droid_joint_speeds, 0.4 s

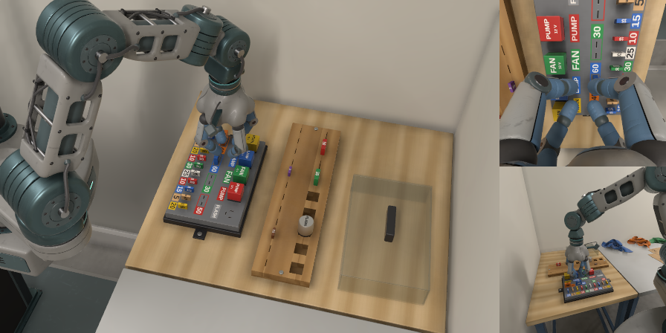R joints 27 -82 20 105 0 55 -79, 422 237 886, 0 0 -100, -70 71 0, 25, tips 0 -22 157, 22 0 157, 0 22 157, -22 0 156. Torso joints 534. Base. Camera 675 -619 1833, -15 64 -75, 97 24 1

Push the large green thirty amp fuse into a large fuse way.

[-0.19, 0.74, 0.65, -1.01, 0.00, 0.37, -0.55, 0.82, 0.000, -0.004, 0.002, 0.003, 0.000, 0.000, 0.000, 0.003, 0.001, -0.003, 0.000, 0.002, 0.004, 0.000, 0.000, 0.000]
